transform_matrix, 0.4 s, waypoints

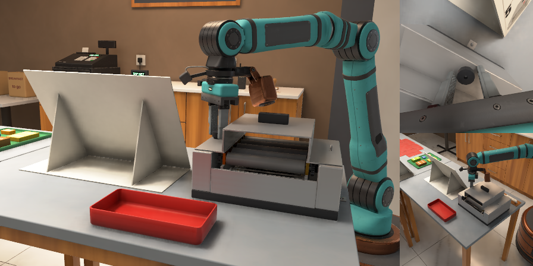R 822 -86 111, 0 0 -100, -31 -95 0, 39. Camera 1440 533 296, -65 -73 -21, -75 67 3
matrix: 0.951 -0.309 0.004 0.822 -0.309 -0.951 0.001 -0.086 0.003 -0.002 -1.000 0.111; gripper: 0.039

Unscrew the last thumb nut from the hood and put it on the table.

matrix: 0.765 -0.644 0.003 0.822 -0.644 -0.765 0.000 -0.086 0.002 -0.002 -1.000 0.110
